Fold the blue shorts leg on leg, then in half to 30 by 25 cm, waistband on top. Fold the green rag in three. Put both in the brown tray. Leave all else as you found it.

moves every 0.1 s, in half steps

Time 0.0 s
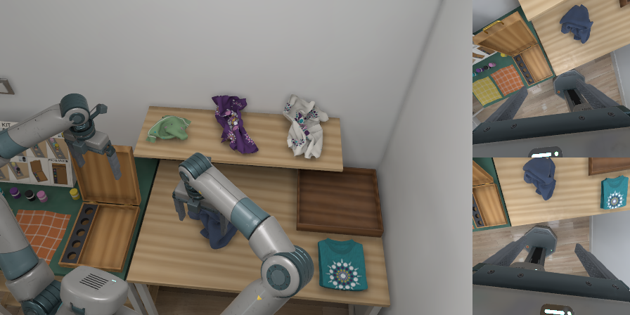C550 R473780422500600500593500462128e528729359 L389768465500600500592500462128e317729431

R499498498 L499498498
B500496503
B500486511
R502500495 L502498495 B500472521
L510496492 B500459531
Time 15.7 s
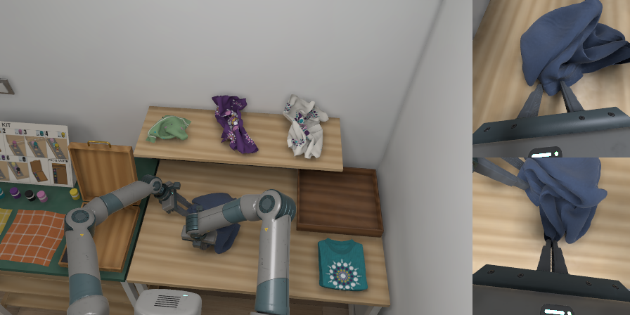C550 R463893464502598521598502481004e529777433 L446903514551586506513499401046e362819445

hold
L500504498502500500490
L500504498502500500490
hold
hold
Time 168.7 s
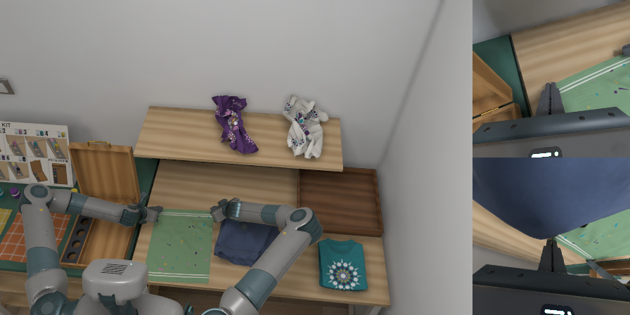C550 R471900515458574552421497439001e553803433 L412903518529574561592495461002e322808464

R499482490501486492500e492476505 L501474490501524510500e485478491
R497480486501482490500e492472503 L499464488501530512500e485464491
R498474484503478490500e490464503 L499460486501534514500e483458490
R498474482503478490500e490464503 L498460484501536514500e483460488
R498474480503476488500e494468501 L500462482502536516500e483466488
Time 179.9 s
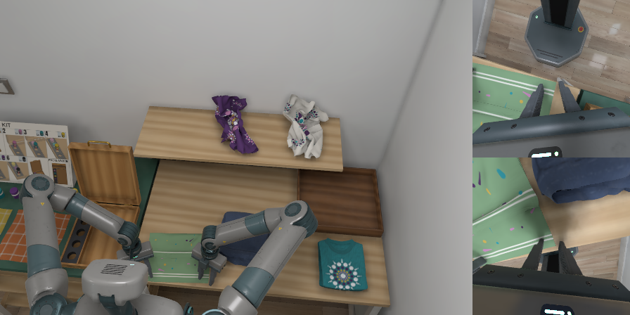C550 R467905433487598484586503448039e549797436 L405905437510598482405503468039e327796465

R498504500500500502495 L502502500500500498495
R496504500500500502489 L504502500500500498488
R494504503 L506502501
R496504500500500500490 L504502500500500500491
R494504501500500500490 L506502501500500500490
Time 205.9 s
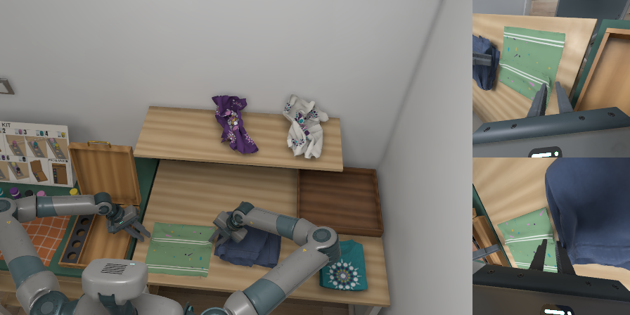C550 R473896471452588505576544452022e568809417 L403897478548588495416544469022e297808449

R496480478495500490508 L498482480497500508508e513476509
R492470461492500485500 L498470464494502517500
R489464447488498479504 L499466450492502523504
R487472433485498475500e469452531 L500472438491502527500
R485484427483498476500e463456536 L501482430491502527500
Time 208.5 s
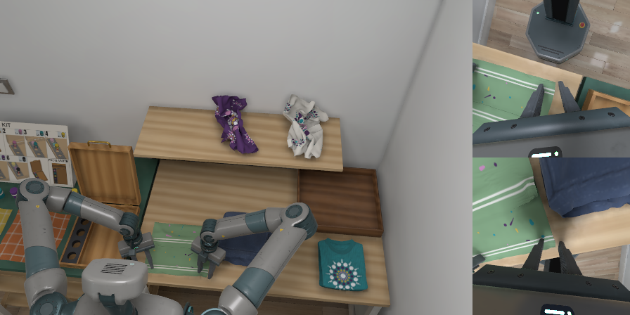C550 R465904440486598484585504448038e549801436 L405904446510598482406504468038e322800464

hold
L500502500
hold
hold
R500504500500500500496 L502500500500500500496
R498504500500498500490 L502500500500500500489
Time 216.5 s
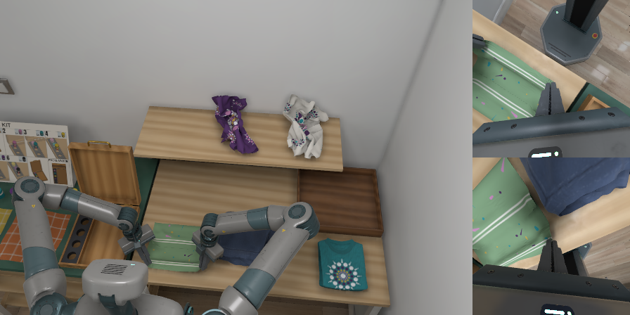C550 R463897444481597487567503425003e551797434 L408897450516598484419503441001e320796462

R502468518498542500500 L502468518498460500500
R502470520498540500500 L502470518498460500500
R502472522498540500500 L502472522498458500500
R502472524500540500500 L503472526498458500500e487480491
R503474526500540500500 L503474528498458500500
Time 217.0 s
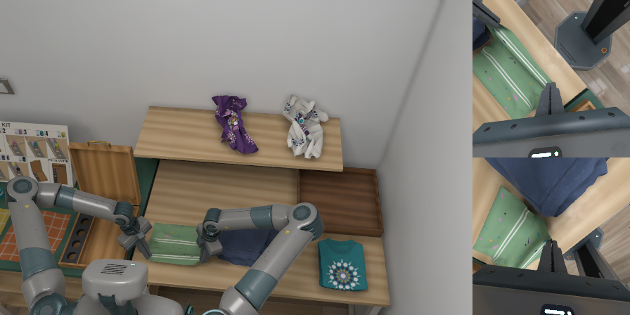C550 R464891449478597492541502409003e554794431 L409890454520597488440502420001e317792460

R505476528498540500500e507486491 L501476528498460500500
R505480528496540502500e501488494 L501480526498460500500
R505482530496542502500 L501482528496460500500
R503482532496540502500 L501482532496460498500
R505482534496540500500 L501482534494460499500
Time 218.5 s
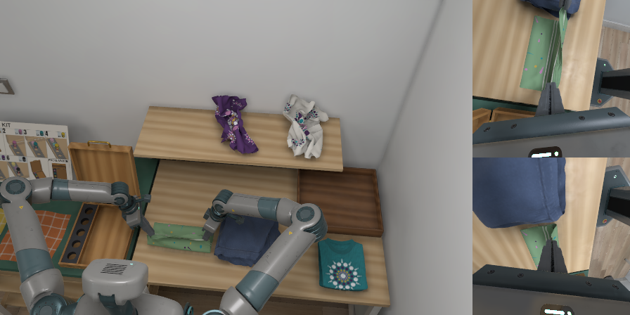C550 R466884471468595499457485411003e556792428 L411884476531595493523485404001e313791458

R503510530487536507500 L503508530485464493500
R503510530489536507500 L501510532485464493500
R503510530487538509500 L501512532485462493500
R503512532487538509500 L501514532485462493500
R503516532487538509500 L503516532485462493500e505520506
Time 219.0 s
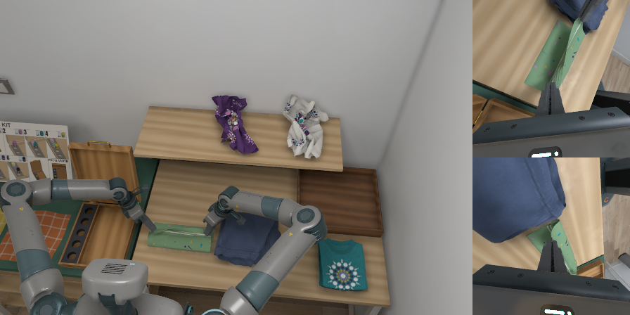C550 R467887477462592499436473428003e556796429 L411887483538592492547473416001e312795458

R503520532487536509500 L503520530485464493500e505520506
R503526530487536509500 L503524530485464493500
R503528530487538509500 L503528530485464493500
R503534530487536509500 L503534528485464493500
R503536528489534507500 L503538528485466495500
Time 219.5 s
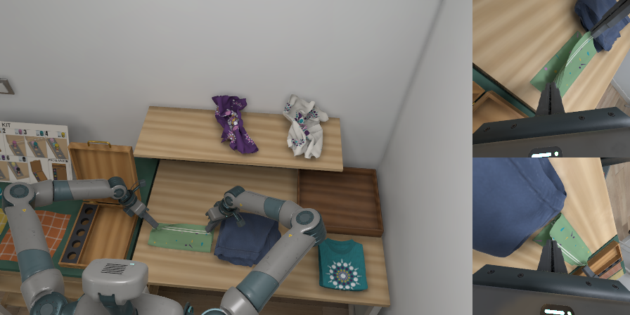C550 R468893484455589501422462450003e556801430 L412892490544589492566462435001e312800459

R502538522491528507500 L500538524489472495500
R502536516492522505500 L502536518492478497500
R501530510496516502500 L501528512496484498500
R501520506498510502500 L501520506496490498500
R502510504 L500510502
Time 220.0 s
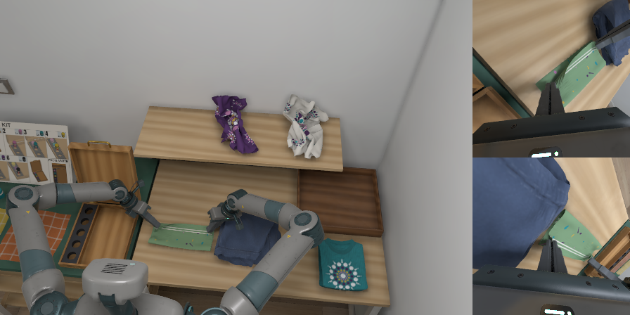C550 R468900488453588504417457465003e556806431 L412899494547588494574457448001e313805460

hold
R500500500 L500500498500498500500
hold
hold
hold
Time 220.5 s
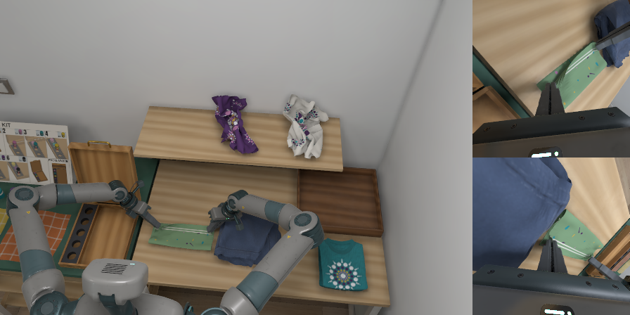C550 R468901489452588504417456466003e556807431 L412900494548588494574456450001e313806460

R500498498498504500500 L500498498500494500500e506496503
R500498498498508500500 L500498498498488500500e504490502
R500498498498514500500e496486502 L500496500498480500500
R500498498498518500500 L498494500498474500500
R500496498498522498500 L498494500498470502500
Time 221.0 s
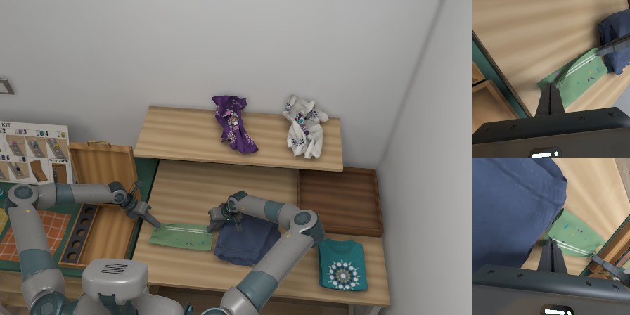C550 R468901489452588507414456474003e556805431 L412900494548588498580456460001e313803459

R502496498498522498500 L496496498498468502500
R500496498498522498500 L498496498498468500500e500484498
R502496500498522500500 L498496498498468500500e494500497
R500498498498520500500 L498494498498470500500
R500498498498518500500 L498496498498474500500e492510497
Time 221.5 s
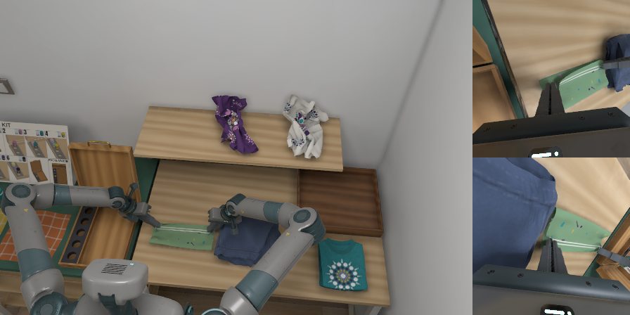C550 R468901489454588512411456488003e555801431 L412899494546588508587456480001e312799459

R500498498498514498500 L498496500498480500500
R502498498500510498500 L498498500498486500500e494518499
R500498498500506500500 L500498500500492500500
L500498498
hold
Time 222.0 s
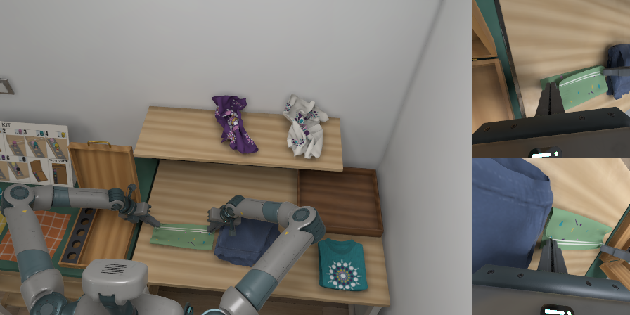C550 R468900489455588515411456494003e555799431 L412899495546588511589456487001e311801458

hold
hold
L500502500
R500498498500500500515 L498504502500498500516
R502498498 L498504502
R504498498500500500519 L494502503500500500513
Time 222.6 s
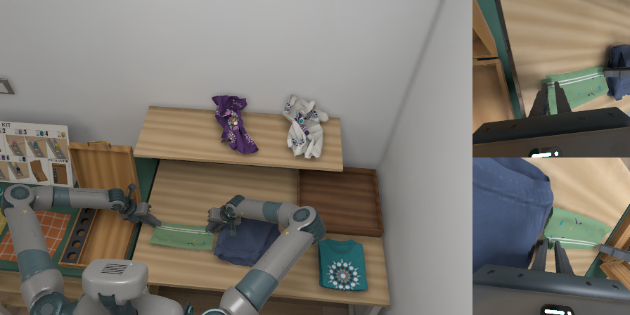C550 R469900489455588514411456494022e555799431 L412900495546588511589456488022e311802458

R510498499 L488500505
R516496498 L481498508
R524490498 L475494511
R528484497 L471490509
R530472497 L468480505
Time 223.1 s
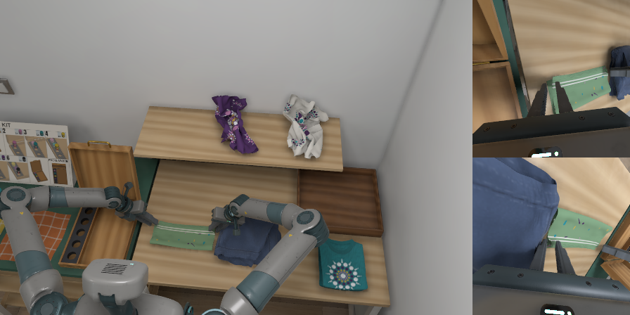C550 R473899489455588514411456494022e558799428 L407899497546588511589456487022e308802456

R528462495 L468468499
R525452493 L473454491
R521450492 L480448484
R513462493 L490458485
hold
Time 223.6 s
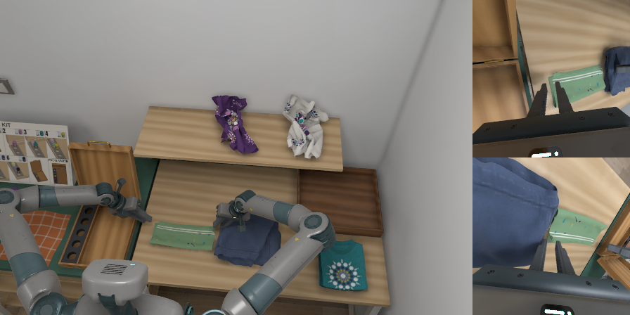C550 R477890488455588515411456494022e562796423 L402891496546588511589456487022e302799452

hold
hold
hold
hold
R494494501504494498500 L500494496504502500500
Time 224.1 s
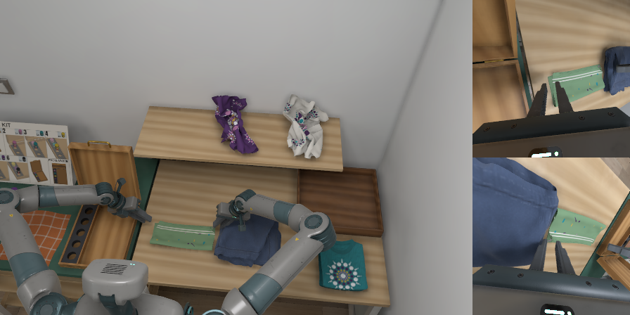C550 R477890488455588514411456494022e562795423 L402891496546588511589456487022e302798452

R486492505508488497505 L500492498508504501505
R477490510514478497500 L500490498512508501500
R469488513518472496500 L500488498516510500504e493490495
R465486516522466496503 L500486496518512500500e491490493
R464484518522464496505 L500484496520514500504e491494493
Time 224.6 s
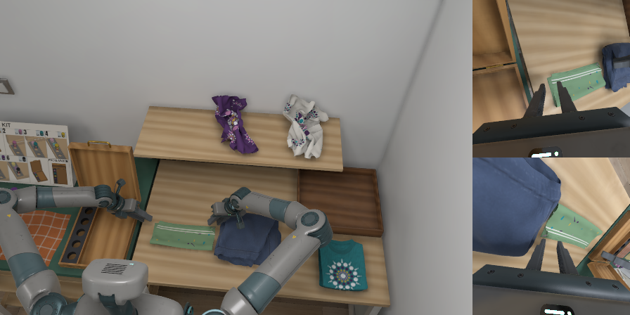C550 R472888491455588516412460473032e560795425 L402888496546587517588458477034e300797451

R464484518522464496500 L500484496520514500500e489494491
R464486518522464496504 L500484496520514500504
R464484518524464496500 L500484496518514500500
R464484518524464496500 L500484496518514500503
R464484518522464496500 L500484498520514498500
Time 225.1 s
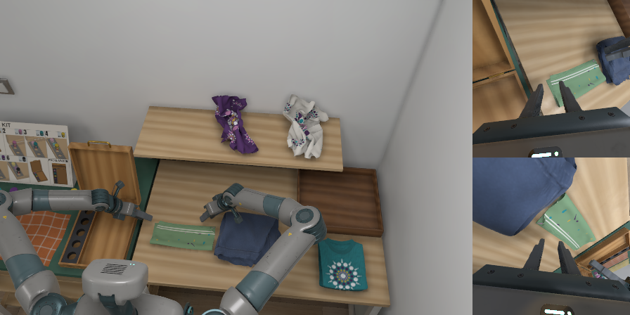C550 R464885495453587518422470445036e556796429 L402885495548584524585462462041e298796448

R464486518522466496505 L500484496520514498504
R464486518522466496500e476504523 L500484496520514500500
R464484518524464496503 L502484496520514500503
R464484518522464496500 L502482498520512500500
R463484516522464496503 L502484496520512500504
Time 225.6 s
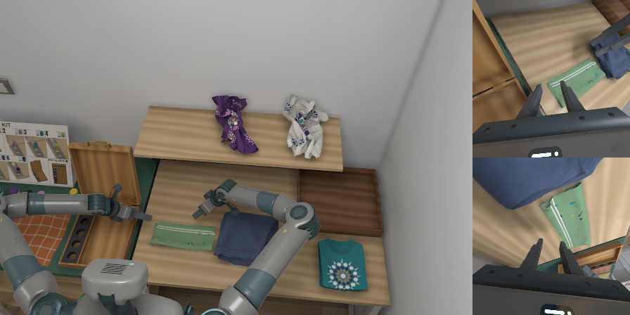C550 R457882499451585519439483423047e552797433 L402882495552580531580468449052e294797446

R463484516522466496500 L502484496518514500500
R465484516522466496500 L500484496518514500500
R467486515520468496500 L500484496518512498500
R471488513518472496503 L502486496516510498504
R479490508514478497500 L502488496512508499500
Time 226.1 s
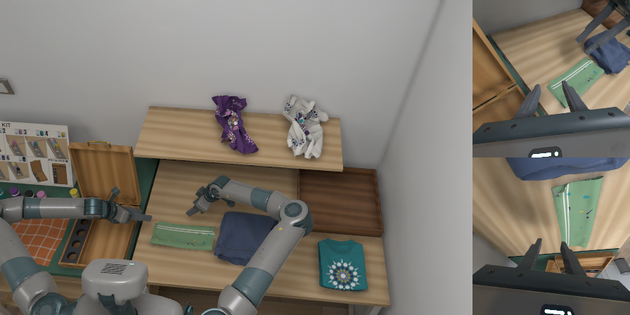C550 R450880503450584520459496409050e547799437 L402880495555575536575475438056e291798443

R484492506510486497500 L502490498508506499500
R492494503506492499500 L502494498
hold
hold
hold
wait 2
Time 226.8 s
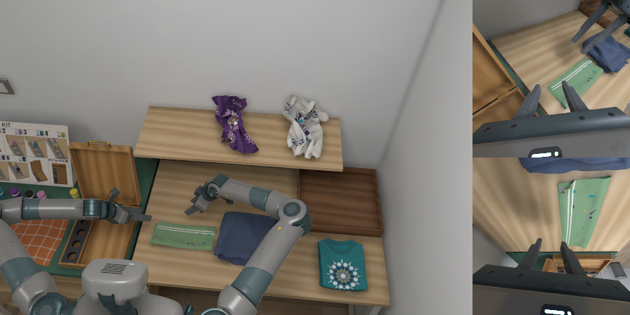C550 R448879504449584520463500407050e546799438 L402879495556574537573476436056e290799442

B501497496
B503489484
B506478467
R510500499 B509467451
B511459440
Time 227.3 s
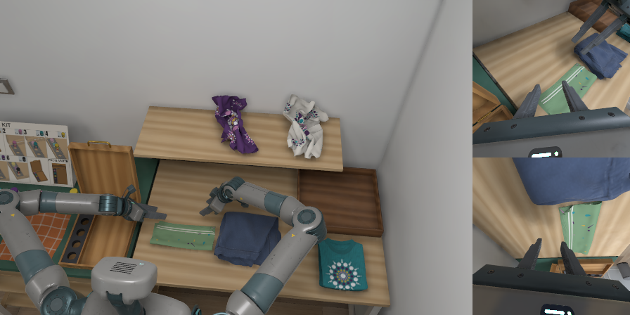C550 R470879502452584524455500411050e563799428 L424879497560574532567476430056e308799455

B511455435
L499496496502500501500 B511455434
B510459439
L494496496 B508466449
B506476463
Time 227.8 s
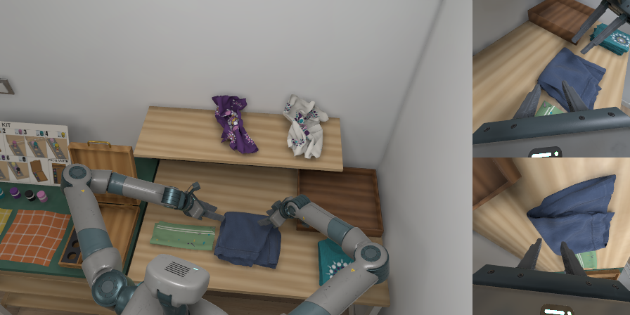C550 R530879488457583535436500423050e602799395 L484879494564574518550478416056e360799479

B503488480
L492500502499500498500
hold
hold
hold
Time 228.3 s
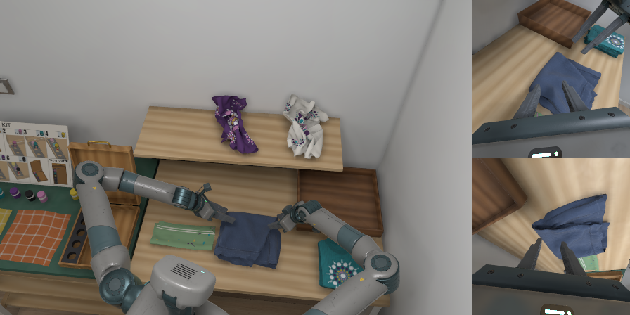C550 R536879485459584536434500425050e607799390 L490879492565574516547477415056e367799482

hold
hold
hold
hold
hold
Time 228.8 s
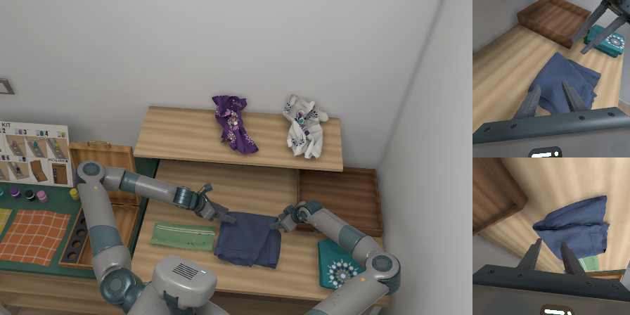C550 R537879485459584536433500425050e607799389 L491879492565574516547477415056e368799482

hold
Re498510501 L501496497e503502501
R501496497e500514500 Le502506499
Re499518498 Le501508497
Re499520498 Le500510496
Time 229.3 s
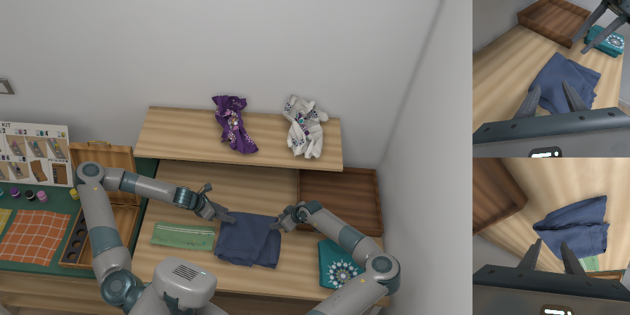C550 R537879485459584536433500425050e607801389 L491879492565574516547477415056e367800481

Re499524498 Le499514494
Re498526496 Le499516494
Re498528496 Le498518492
Re496530497 Le498520492
Re496530497 Le498520492
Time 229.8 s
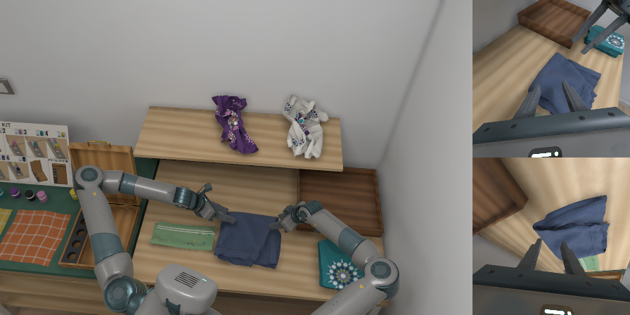C550 R537879485459584536433500425050e607805388 L491879492565574516547477415056e366803480

R499498498e497530499 L501498497e499520494
Re497526499 Le499518494
R499500498e497522499 Le500516496
Re498520501 L499500498e501514497
Le504508498
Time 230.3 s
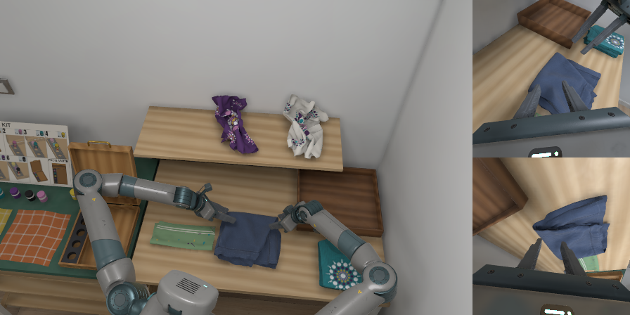C550 R537879485459584536433500425050e607810387 L491879492565574516547477415056e365807478

hold
hold
hold
hold
R499498507500498500500 L502500504502500499500
R499500516502496499500 L502500513504502500500
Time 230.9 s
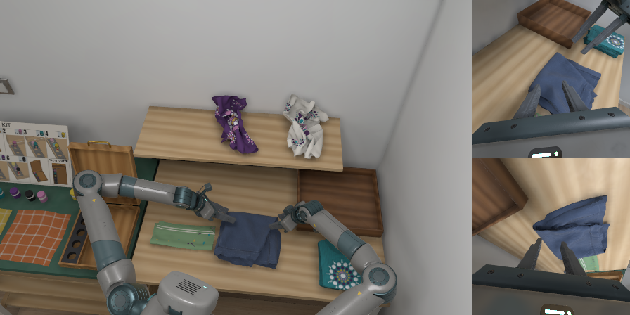C550 R537879485459584536434500425050e606811387 L491879492565574516547477415056e365807478

R497502530504492498500 L504502527509502500500
R497504539504488500500 L504504536512504501500
R496508546504486500500 L507508541513504500500
R497512548506486499500 L507512541515504499500
R496514546506484499500 L507514541518504500500
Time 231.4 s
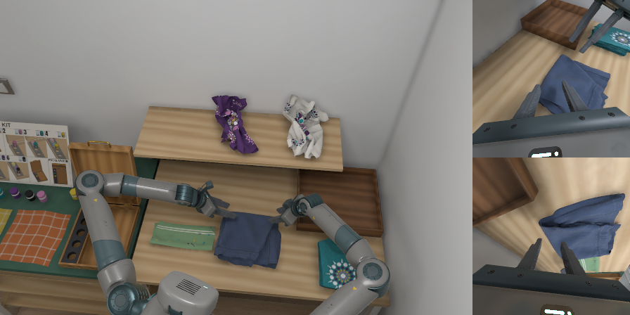C550 R537881494456583535440502420050e603816393 L493880500566573520545484412056e366809479

R497518544505484497500 L508518539518504500500
R496522542505482497500 L509522536520504499500
R495528540506482499500 L507528532520504499500
R493534532503482501500 L507532523514504497500
R494538523496484502500 L508536516506504495500
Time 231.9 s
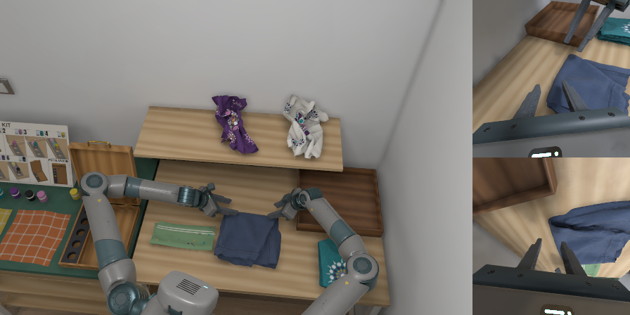C550 R536886503453582532451505413050e598823402 L494886508567569527541496409056e368814481

R495542513488486503500 L509540509496502493500e509530509
R495546507482488504500 L509544505488500490500e506528508
R495548503478490506500 L508546498486500489500e511526508
R495550498480494505500 L505548497487500491500e511530508
R497544495485496505500 L503544496490500494500
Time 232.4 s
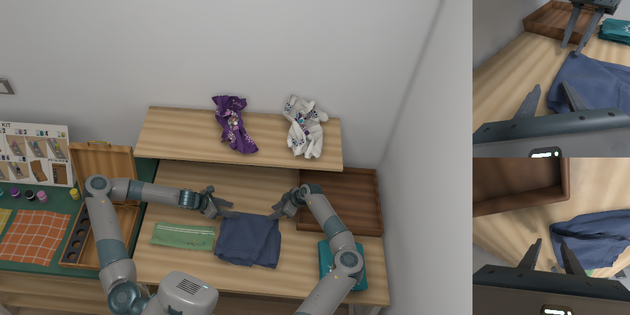C550 R535896505448583517459493409050e590832410 L496895509571566522540487409056e369820482

R499538494488498503500 L501540497
R500528496493500504500 L501530497
R500520496495500503500 L500522496
R500512496 L501512497
L501506497
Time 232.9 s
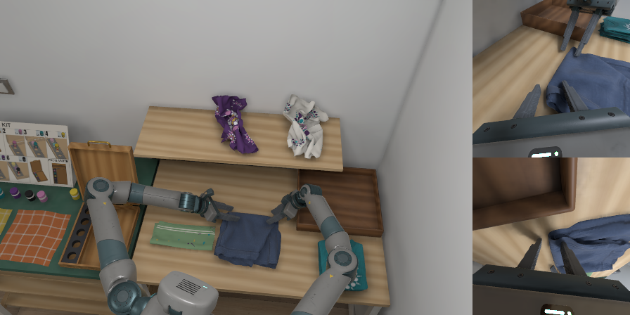C550 R534902504445583511460486409050e587836413 L496902509572566520540484410056e369825483

hold
hold
hold
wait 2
R498500496500500500494 L503502496501500502493
R497500495500500500487 L502502495501500502484
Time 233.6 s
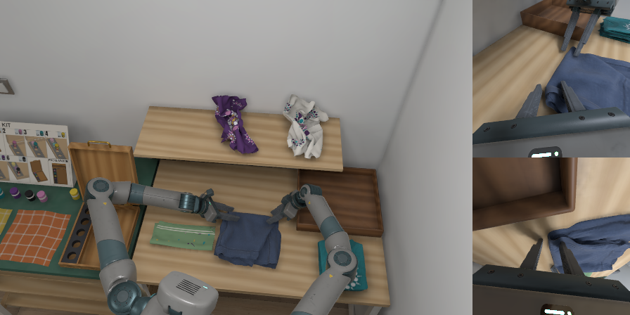C550 R534902504445583511460486409037e586836413 L496902509573566520540484410041e369825483

R499500494 L503502492
R499502494502500499492 L503502492501500502490
R498502492 L503502492
R498502492502500499490 L503504492501500502490
R497502490500500500490 L504504489
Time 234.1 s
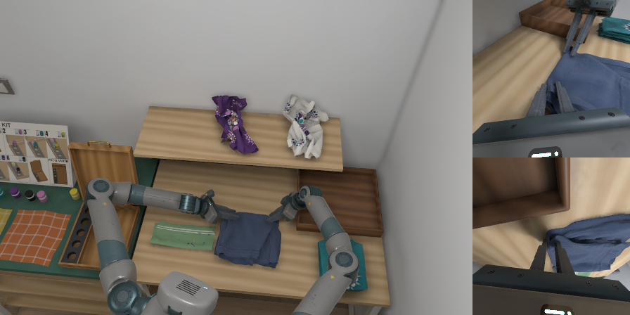C550 R534902503445583511460486409020e588836412 L497901507573566520540484410024e369826483

R498504492500502500492 L504504489501500502490
R497502490 L504504489
R497502490499500498493 L504504489499500503491
R497502490 L504504489
R498504492 L504504489
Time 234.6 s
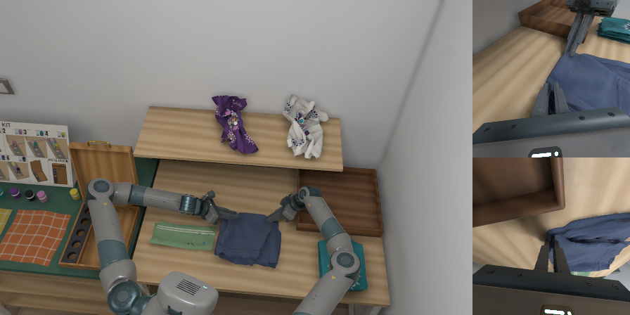C550 R533902502445583511460486409010e589836411 L497901506572566521540484410013e370826483

R499504494500500500500
L501504493500500500495
L501504493500500500504
R500504496500500500495 L501504493500500500490
L502504495
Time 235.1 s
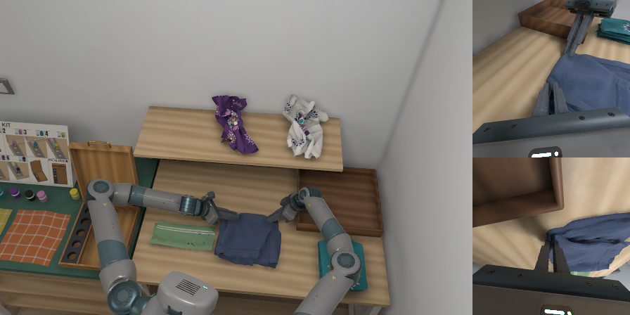C550 R533902502445583512460486409009e589836411 L498901506573565521540484410011e369827483

L500506496499500503495
R500504496 L500506496499500503495
L502506495499500503494
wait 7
R501498493505500496500e506486495 L501498493501502502500
R500488491511500495500 L499488489504502505500
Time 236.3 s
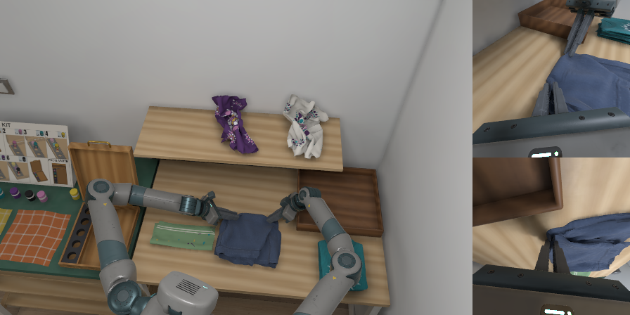C550 R533901502446583513460488409009e589835411 L498901506572566521540485410010e369827483

R499474485520502490500 L497476486509500505500
R500464482528502489500 L497464481512500505500
R499454480531502487500 L497456481512500507500
R499448480530502488500 L497450479512500505500
R498446479522500489500 L498450479509500505500
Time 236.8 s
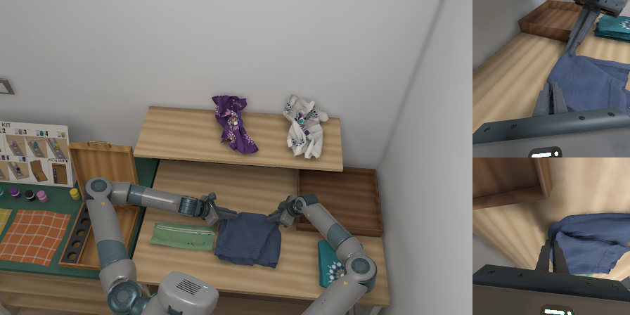C550 R533894498453583530458509410008e598826402 L497893502570567526541494409009e369824482

R498448477513500491500 L498450479508500503500
R498450477510500493500 L498450479e503468496
R498450477507500492500 L497450479e497468495
R499450476507500492500 L498450479503500501500e496470495
R499450476507498492500 L498450477503500501500e497472495
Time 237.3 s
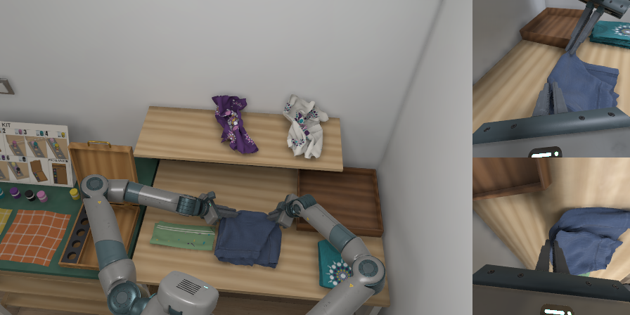C550 R532883494459584536459518411008e601817396 L496883498569566529541497409009e367818481

R499450476507500492500 L498450477504500500500e497474495
R500452478507500492500 L498452477504500500500e499472494
R498454479505500493500 L498454477
R500460482506500495500 L499460480503500501500
R500470487505498496500 L499468485
